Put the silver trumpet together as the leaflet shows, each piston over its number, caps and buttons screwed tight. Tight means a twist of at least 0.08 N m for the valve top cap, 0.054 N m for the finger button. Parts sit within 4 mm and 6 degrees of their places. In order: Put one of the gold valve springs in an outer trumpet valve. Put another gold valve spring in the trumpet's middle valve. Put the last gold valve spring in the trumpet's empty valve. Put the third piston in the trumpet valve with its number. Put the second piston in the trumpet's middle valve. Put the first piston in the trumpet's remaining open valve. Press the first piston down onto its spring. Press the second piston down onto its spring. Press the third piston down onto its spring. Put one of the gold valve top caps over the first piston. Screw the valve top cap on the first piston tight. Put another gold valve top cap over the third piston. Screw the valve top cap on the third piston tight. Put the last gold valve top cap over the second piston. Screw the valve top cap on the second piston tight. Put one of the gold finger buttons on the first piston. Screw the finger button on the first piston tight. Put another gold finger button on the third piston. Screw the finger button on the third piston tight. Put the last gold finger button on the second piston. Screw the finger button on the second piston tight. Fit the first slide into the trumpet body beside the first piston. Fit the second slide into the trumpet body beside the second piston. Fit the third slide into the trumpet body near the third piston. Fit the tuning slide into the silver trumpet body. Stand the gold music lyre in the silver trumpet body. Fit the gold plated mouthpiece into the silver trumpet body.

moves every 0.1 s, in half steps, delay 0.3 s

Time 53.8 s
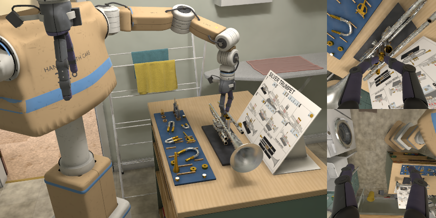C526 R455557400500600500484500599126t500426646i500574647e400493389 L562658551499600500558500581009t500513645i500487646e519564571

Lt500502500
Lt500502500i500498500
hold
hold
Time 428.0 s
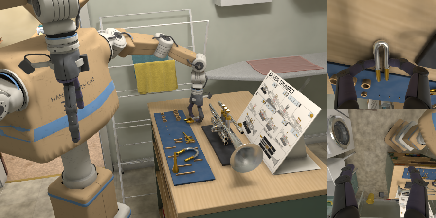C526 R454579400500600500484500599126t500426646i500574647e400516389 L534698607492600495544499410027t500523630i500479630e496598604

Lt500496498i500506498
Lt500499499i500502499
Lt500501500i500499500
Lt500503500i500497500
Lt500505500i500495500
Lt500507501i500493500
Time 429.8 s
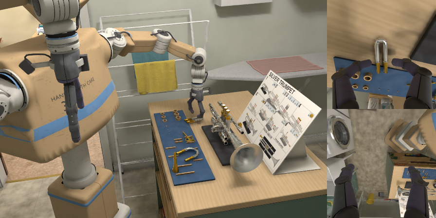C526 R455579400500600500484500599126t500426646i500574647e400516389 L535691607494600497544500410043t500530630i500471631e493591608

hold
hold
Lt500504505i500495505
Lt500517513i500481514
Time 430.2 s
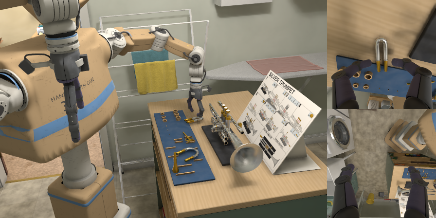C526 R455579400500600500484500599126t500426646i500574647e400516389 L535690607496600497544500410043t500530630i500471631e492591609

Lt500533516i500466516
Lt500533510i500463509
Lt500525502
Lt500513498i500488499
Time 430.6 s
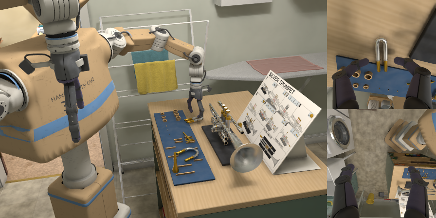C526 R455579400500600500484500599126t500426646i500574647e400516389 L535690607496600497544500410095t500556647i500444647e492591609

Lt500506499
hold
Lt500495500i500507500
L498494498502500498500t500487500i500513500
L496492496502500496500i500512500
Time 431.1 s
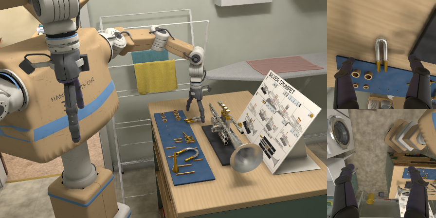C526 R455579400500600500484500599126t500426646i500574647e400516389 L535690607495600497544500410126t500574646i500426646e492591609

L496490498502500494500t500491500i500512500
L496490498504500494500t500494500i500512500
L494488498504500492500t500495500i500512500
L494488496504500492500t500495500i500512500
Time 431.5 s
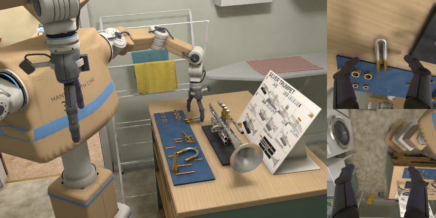C526 R455579400500600500484500599126t500426646i500574647e400516389 L535689607498600499544500410104t500561646i500440647e491589610

L494488498504500492500t500493500i500512500
L494490498504500492500t500492500i500512500
L494490498504500492500t500492500i500512500
L494490498504500492500t500492500i500511500
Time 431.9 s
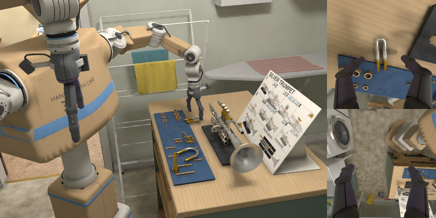C526 R455579400500600500484500599126t500426646i500574647e400516389 L534687607503600502544500410082t500554646i500455647e488586613

L494490496502500492500t500492500i500505500
L494488498504500492500t500492500i500504500
L494490498504500492500t500489500
L494492498504500492500t500499499i500504499
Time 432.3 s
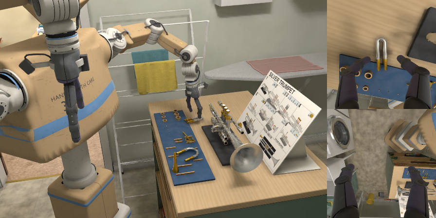C526 R455579400500600500484500599126t500426646i500574647e400516389 L534686607509599504544500410059t500543646i500467647e485582614

L494492498502500492500t500496499i500509498
L496492496502500492500i500502500
L496494498504500494500t500493499i500505499
L496494498504500494500t500499500i500497501
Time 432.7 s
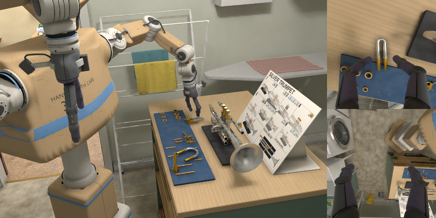C526 R455579400500600500484500599126t500426646i500574647e400516389 L533684607516598507544500410045t500536646i500474645e483580616

Lt500498501i500496501
L496496498502500496500
L496498500502500496500
L496498500502500496500
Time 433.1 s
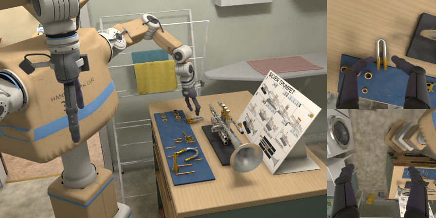C526 R455579400500600500484500599126t500426646i500574647e400516389 L533684606519598509544500410043t500532646i500472646e482578616

L498498498502500496500
hold
L498498500500500498500
hold
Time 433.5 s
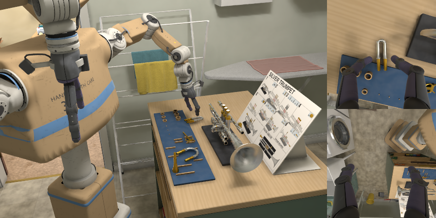C526 R455579400500600500484500599126t500426646i500574647e400516389 L533684606522597511544500410044t500531646i500470647e482578616

hold
hold
hold
hold
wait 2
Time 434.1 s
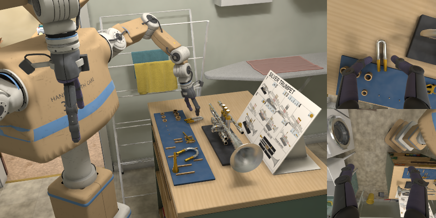C526 R455579400500600500484500599126t500426646i500574647e400516389 L533684607522597511544500410044t500531646i500470647e482578617

hold
L498512498502502498500
L498526498
L500532500
L502528500
L500526502
L500522500
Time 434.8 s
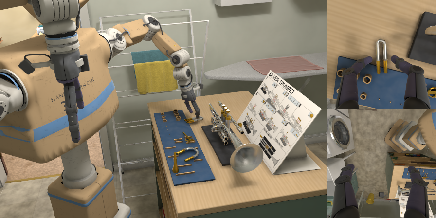C526 R455579400500600500484500599126t500426646i500574647e400516389 L533689606523597511543500410044t500531646i500470647e483581616

L500514500
L498508500
hold
hold
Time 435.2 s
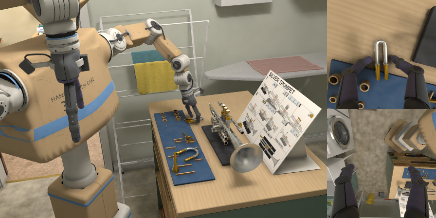C526 R455579400500600500484500599126t500426646i500574647e400516389 L534695607523597511543500410044t500531646i500470647e485584615

L498498500
Lt500494500i500505500
hold
Lt500494500i500505500
Lt500494500i500505500
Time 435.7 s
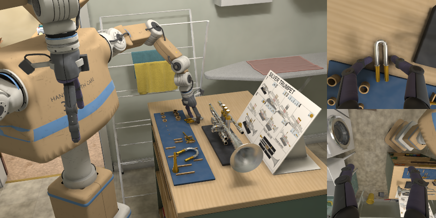C526 R454579400500600500484500599126t500426646i500574647e400516389 L534695607523597511543500410043t500530646i500471647e485585614

Lt500494500i500505500
Lt500494500i500505500
Lt500496499i500504499
Lt500493497i500510497
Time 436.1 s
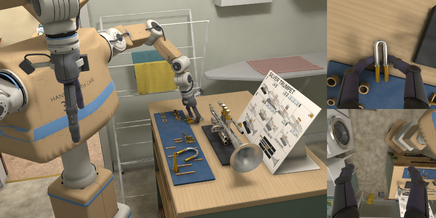C526 R455580400500600500484500599126t500426646i500574647e400515389 L534695607524597511543500410031t500523647i500476647e485585614

Lt500490496i500516495
Li500515495
Lt500489497i500516495
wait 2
L496488498
L496478498
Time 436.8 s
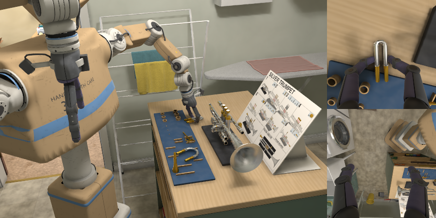C526 R455579400500600500484500599126t500426646i500574647e400516389 L534695607523597511543500410028t500522646i500477646e485585614

L496466498500496498500t500493498i500511497
L494458496498490494500t500495498i500507498
L488458488490474488500
L482464480484458480500i500508498
L482470472480450478500t500493498i500510497
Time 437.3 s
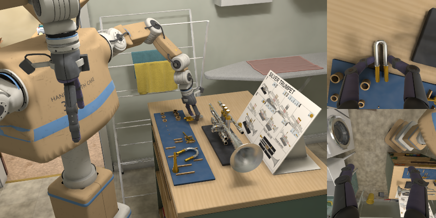C526 R455579400500600500484500599126t500426646i500574647e400516389 L534691607524596512545499411029t500522646i500477647e483580616

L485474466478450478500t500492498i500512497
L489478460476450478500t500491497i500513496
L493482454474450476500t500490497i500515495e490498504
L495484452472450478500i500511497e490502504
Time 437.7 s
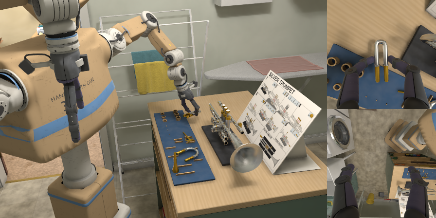C526 R454579400500600500484500599126t500426646i500574647e400516389 L531684602534594509568482429029t500522646i500477647e479574618

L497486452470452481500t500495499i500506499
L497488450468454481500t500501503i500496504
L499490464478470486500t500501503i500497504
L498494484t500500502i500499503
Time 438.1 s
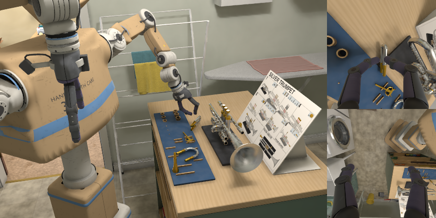C526 R455580400500600500483500599126t500426646i500574647e400516389 L530680592546589506584459465006t500513643i500490643e477574618

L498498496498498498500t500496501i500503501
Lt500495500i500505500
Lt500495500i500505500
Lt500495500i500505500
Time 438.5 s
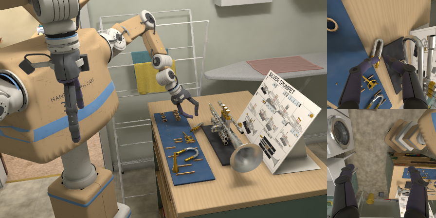C526 R455579400500600500484500599126t500426646i500574647e400516389 L531679586552585503585449487008t500512646i500488647e478575618

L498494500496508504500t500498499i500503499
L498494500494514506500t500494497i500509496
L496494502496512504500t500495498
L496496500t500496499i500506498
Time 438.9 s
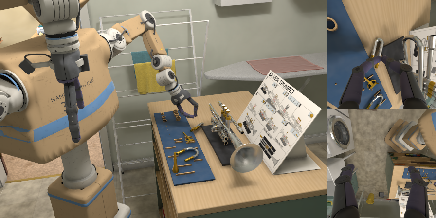C526 R455580400500600500484500599126t500426646i500574647e400516389 L531679586552586502585449486000t500507646i500492647e477574618

hold
hold
Lt500497499i500505498
Lt500507503i500495502
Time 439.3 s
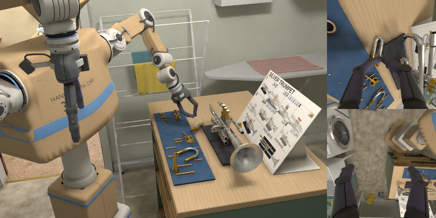C526 R455579400500600500484500599126t500426646i500574647e400516389 L531679586549587497585451482000t500506646i500493647e476573619

Lt500528507i500476506
Lt500549505i500451505
Lt500555498i500448500
Lt500536495i500462496
Lt500521493i500475493
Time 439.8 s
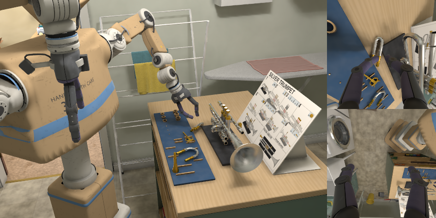C526 R455579400500600500484500599126t500426646i500574647e400516389 L531679586549587497585451482067t500544653i500460654e476573619

Lt500510496i500486495
Li500492497
Lt500503499
L498496498498500500500t500494501i500505500
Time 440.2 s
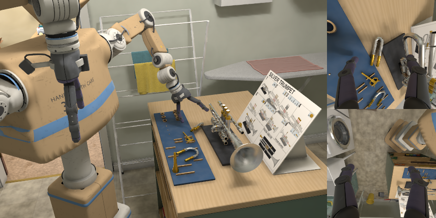C526 R455579400500600500484500599126t500426646i500574647e400516389 L531679586549587497585451482126t500573647i500430648e476573619

L498498498498502502500t500486500i500512500
L500500500496506504500i500511500
L502500500496508504500t500491499i500510499
L502500500496510502500t500494500i500511500
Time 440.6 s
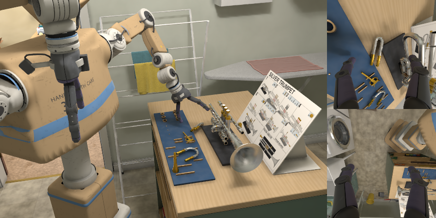C526 R455579400500600500484500599126t500426646i500574647e400516389 L531679586549587496585451482119t500568647i500433647e476572619

L500500502496510502500t500495500i500511500
L500502502496510504500t500494500i500512500
L502502502496510504500t500493500i500511497
L502502500494510504500t500492500i500511492
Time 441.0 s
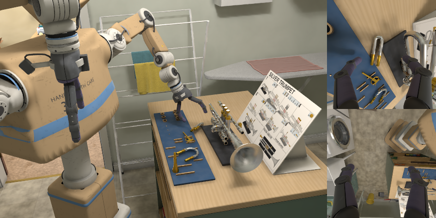C526 R455579400500600500484500599126t500426646i500574647e400516389 L531680586546588490585453477094t500558646i500447647e476572619

L502502500494510504500t500492500i500513485
L502504500494510504500t500492498i500511487
L502504500496510502500t500492494i500504493
L500504500496510502500t500492491i500502497
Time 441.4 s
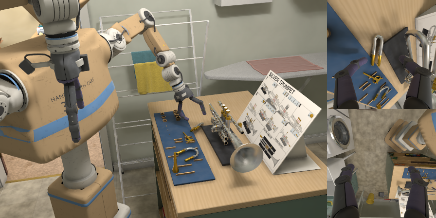C526 R455579400500600500484500599126t500426646i500574647e400516389 L532681587542589483585455473069t500548646i500463639e477572618

L500504500494510504500t500490488
L502502500494510504500t500491493i500502499
L502502500496510502500t500497501i500506498
L502502500496508502500t500502502i500501500
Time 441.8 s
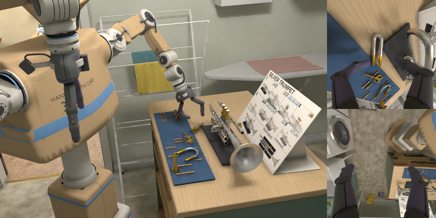C526 R455579400500600500484500599126t500426646i500574647e400516389 L533683587538589477584456468051t500536637i500469631e477574618

L500502500496506502500t500499495i500499500
L500502498496506500500t500499496i500499500
L500502498498506500500t500498499i500504499
L500500500498506502500t500500499i500499500
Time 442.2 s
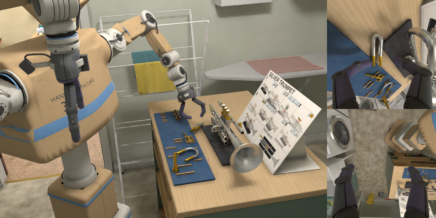C526 R455579400500600500484500599126t500426646i500574647e400516389 L534684587535589471582456464045t500532633i500471630e478575618

L500500500498504502500t500499498i500498501
L500500498498504500500
L498498498498504500500
L498498500
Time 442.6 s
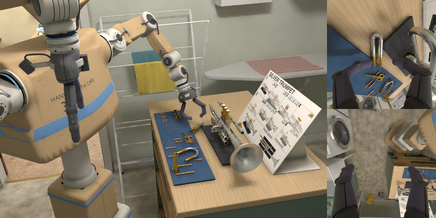C526 R455579400500600500484500599126t500426646i500574647e400516389 L534685587533589468582457462044t500532631i500471630e479576618

L498498498498502500500
L498498498
hold
hold
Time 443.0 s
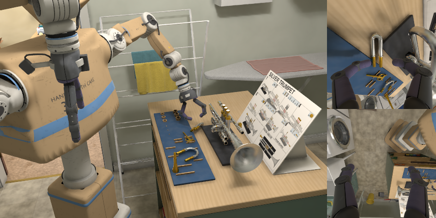C526 R455579400500600500484500599126t500426646i500574647e400516389 L534685586532589466581456461045t500531630i500470631e479577618

L498498498
hold
hold
L498496500
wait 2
L500510498502502502500
L502526496
L502532496502500502500
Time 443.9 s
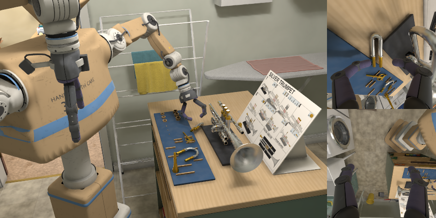C526 R455579400500600500484500599126t500426646i500574647e400516389 L535686586532589466581456461045t500531630i500470631e480577617

L502530496
L502526494502500500500
L500522494
L500514496
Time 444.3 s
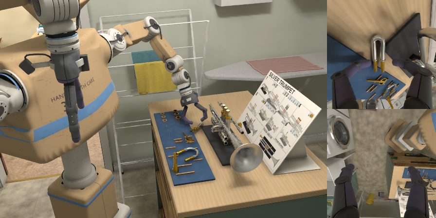C526 R455580400500600500484500599126t500426646i500574647e400516389 L536692586530589467581458460045t500531630i500470631e483583616

L500514496t500497500i500504501
hold
Lt500493500
Li500503502
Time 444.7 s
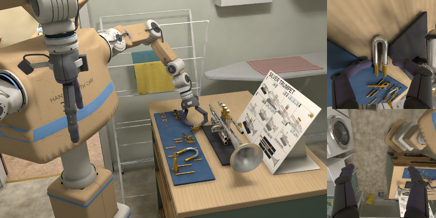C526 R454580399500600500484500599126t500426646i500574647e400516389 L535695585528591469582460459040t500530630i500473629e484585615

hold
Lt500498500
Lt500498500i500503502
Lt500497500
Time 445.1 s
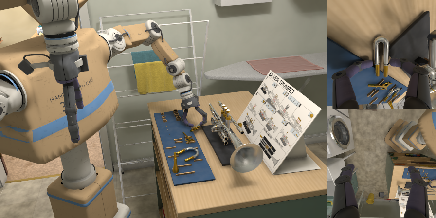C526 R454580400500600500484500599126t500426646i500574647e400516389 L535695586528591469582461459033t500524630i500474629e484585615

hold
Lt500497499i500498501
hold
Lt500498500
Lt500498500i500498502
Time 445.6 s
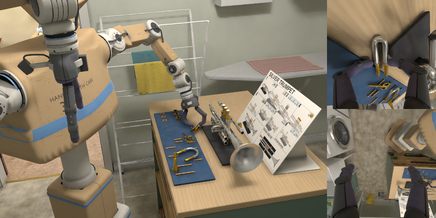C526 R454580400500600500484500599126t500426646i500574647e400516389 L535695586528591469582461459030t500520630i500474629e484585615

Li500498502
Lt500498500i500498502
L502510496i500498502
Li500498502
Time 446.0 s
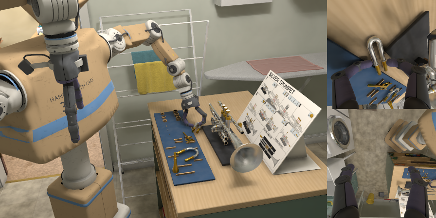C526 R454580399500600500484500599126t500426646i500574647e400516389 L536695585528591469582461459029t500518630i500473629e484585615

Lt500499500i500498502
hold
Lt500503500i500500502
Lt500501499i500503501
Lt500498498i500507499
Lt500496498i500507499
hold
Lt500498499i500505500
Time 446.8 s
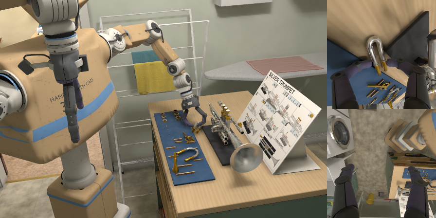C526 R454580399500600500484500599126t500426646i500574647e400516389 L536695585528591469582461459028t500518629i500473628e484585615

Li500504501
Lt500498499
Lt500498500i500503501
Lt500498500i500504501
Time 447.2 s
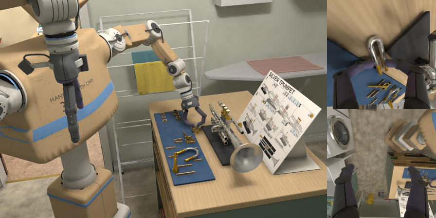C526 R454580400500600500484500599126t500426646i500574647e400516389 L536695585528591469582460459019t500514628i500478626e484586615

Lt500498500
Lt500498500i500503502
Lt500498500i500502502
Lt500498500i500502502
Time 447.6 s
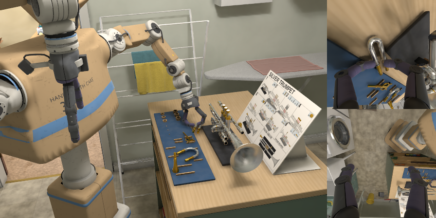C526 R454580400500600500484500599126t500426646i500574647e400516389 L536696585528591469582460459014t500512627i500481626e484586615

Lt500498500i500503502
Lt500498500
Lt500497500i500503502
hold
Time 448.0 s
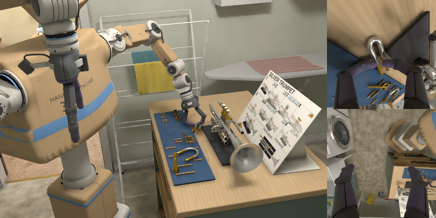C526 R454579400500600500484500599126t500426646i500574647e400516389 L536696585529590468582460459009t500509627i500484626e484586615

Lt500497500i500502502
Li500502502
Lt500498500i500502502
Lt500498500i500503502
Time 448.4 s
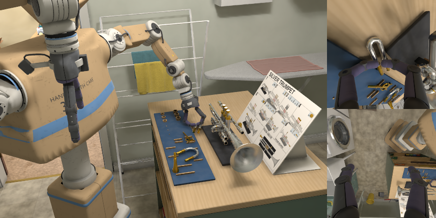C526 R454579400500600500484500599126t500426646i500574647e400516389 L536696585529590468582459459001t500505627i500488625e484586615

hold
Lt500498499
Lt500498500i500499503
Lt500500501i500496504
hold
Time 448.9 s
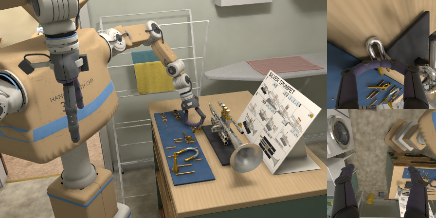C526 R455580400500600500484500599126t500426646i500574647e400516389 L536696585529590468581459459000t500504628i500491625e484586615

hold
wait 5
L498492498
L498480498
L496468500t500499500i500499502
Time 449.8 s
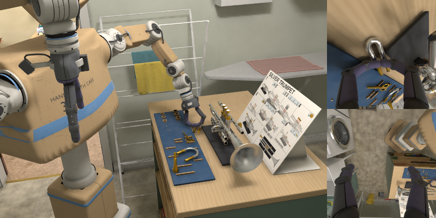C526 R454580400500600500484500599126t500426646i500574647e400516389 L536696585530590468581459459000t500504629i500490626e484586615

L494458500t500497498i500504498
L492454502500498500500t500496498i500506498
L494452504498492504500t500501502i500503502
L496452504496476510500t500502502
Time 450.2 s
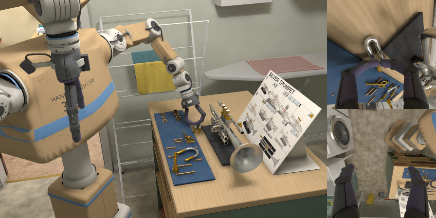C526 R455579400500600500484500599126t500426646i500574647e400516389 L536691585530590468581458459000t500503628i500488628e482581616

L496456502494458518500i500503501
L498464502492448520500i500505500
L498472502492446520500i500505500
L496482502494446520500i500501500
